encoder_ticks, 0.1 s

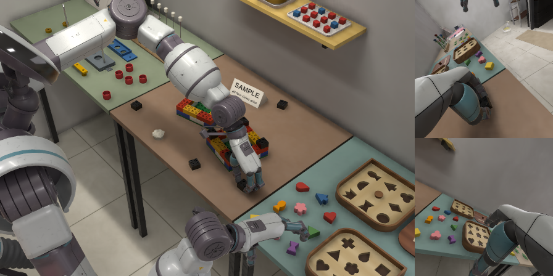R joints 38 31 33 133 38 -90 4, 599 -497 187, 37 -4 -93, 92 -11 37, 119, tips 21 -14 152, 30 130 154, 6 130 154. L joints 132 16 -120 91 109 -30 -15, 719 -150 23, -1 5 -100, -21 98 5, 26, tips 22 -35 153, 30 -82 154, 6 -82 154. Torso joints 377. Base. Camera 95 -1107 1281, 34 65 -68, 89 -46 -1
2479,2396,2429,3564,2485,1020,2090,119,21,-14,152,30,130,154,6,130,154,3547,2234,682,3087,3293,1711,1880,26,22,-35,153,30,-82,154,6,-82,154,377,0,0,2048

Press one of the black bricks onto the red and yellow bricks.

2479,2396,2429,3565,2485,1020,2091,119,21,-14,152,30,130,154,6,130,155,3549,2235,684,3088,3293,1708,1880,11,24,-60,145,30,-63,149,7,-71,151,377,0,0,2048
